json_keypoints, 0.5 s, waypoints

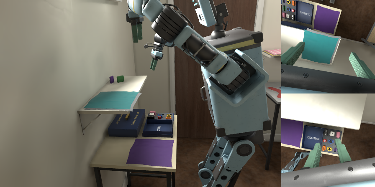R 411 -308 409, 31 13 -94, 36 -93 -1, 36. L 416 115 657, 0 0 -100, 0 100 0, 110. Base. Camera 230 1091 751, 18 -92 -35, -98 -17 -8
{"right": {"points": [373.6, -323.3, 521.7, 400.6, -281.7, 408.9, 421.1, -334.1, 408.5]}, "left": {"points": [415.9, 115.2, 776.6, 416.0, 180.2, 656.6, 416.2, 50.2, 656.6]}, "base": [0.0, 0.0, 0.000]}

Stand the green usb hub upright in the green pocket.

{"right": {"points": [473.9, -300.2, 558.2, 493.3, -255.0, 445.1, 521.4, -304.3, 444.4]}, "left": {"points": [416.3, 115.6, 776.5, 416.3, 180.5, 656.5, 416.5, 50.5, 656.6]}, "base": [0.1, 0.0, 0.000]}
